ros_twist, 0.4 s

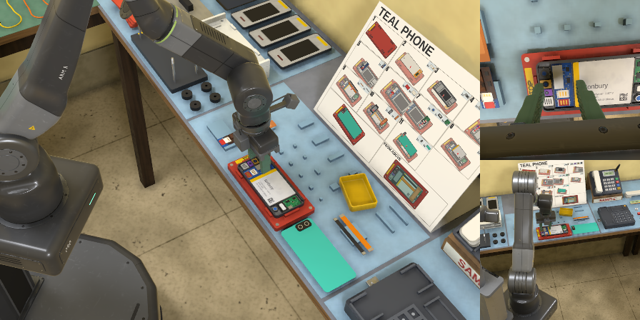R 521 194 46, 8 9 -99, 71 -71 -1, 41. Base. Camera 696 -681 1087, -16 63 -76, 97 24 0

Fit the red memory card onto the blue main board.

twist: {linear: {x: 0.016, y: 0.010, z: 0.013}, angular: {x: 0.27, y: -0.29, z: 0.00}}
gripper: {position: 0.040}
cmd_vel: {linear: {x: 0.000, y: 0.000}, angular: {z: 0.000}}
